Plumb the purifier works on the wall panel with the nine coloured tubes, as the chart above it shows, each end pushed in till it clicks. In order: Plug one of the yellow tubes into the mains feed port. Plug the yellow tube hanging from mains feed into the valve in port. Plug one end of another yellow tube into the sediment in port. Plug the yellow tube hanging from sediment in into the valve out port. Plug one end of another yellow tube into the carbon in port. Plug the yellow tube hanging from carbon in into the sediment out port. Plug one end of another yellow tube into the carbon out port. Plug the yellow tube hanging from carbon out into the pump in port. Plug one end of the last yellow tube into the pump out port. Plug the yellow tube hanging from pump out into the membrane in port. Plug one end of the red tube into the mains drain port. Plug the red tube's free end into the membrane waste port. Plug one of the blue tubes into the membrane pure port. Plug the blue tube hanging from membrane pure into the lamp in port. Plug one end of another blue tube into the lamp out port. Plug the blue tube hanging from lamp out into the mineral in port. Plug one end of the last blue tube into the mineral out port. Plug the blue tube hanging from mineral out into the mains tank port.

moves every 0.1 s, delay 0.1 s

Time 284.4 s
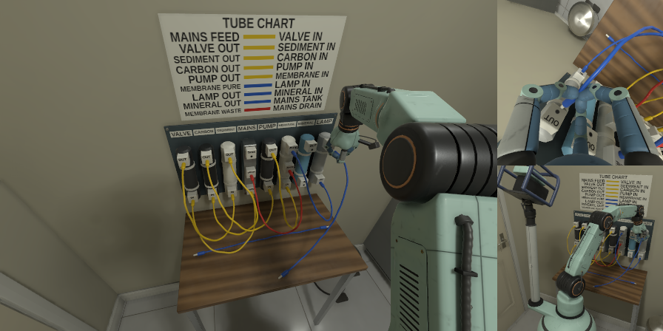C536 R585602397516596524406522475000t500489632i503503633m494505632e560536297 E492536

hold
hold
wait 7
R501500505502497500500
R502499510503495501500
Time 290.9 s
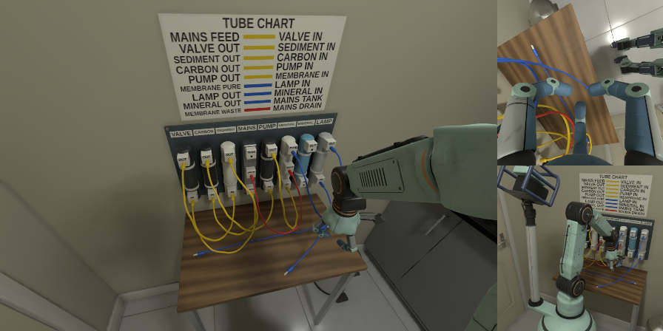C536 R561637331514599507439514422026t500479633i519511632m482511632e550517262 E492536

R455542483496493500500
R455542490497496500500
R459542499499498500500
R469538511
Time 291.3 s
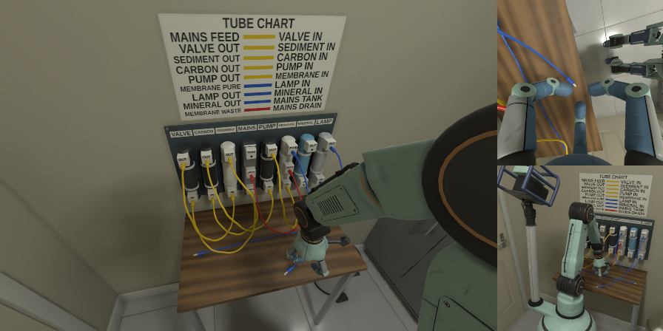C536 R542655324515599503447510416026t500479633i519511632m482511632e543523276 E492536

R480532520
R493523525
R503515524
R507507518
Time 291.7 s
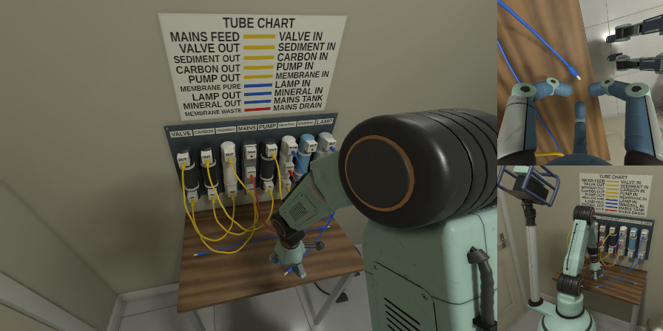C536 R535668332514599503447510416026t500479633i519511632m482511632e539531289 E492536

R507502511
hold
R501500501
hold
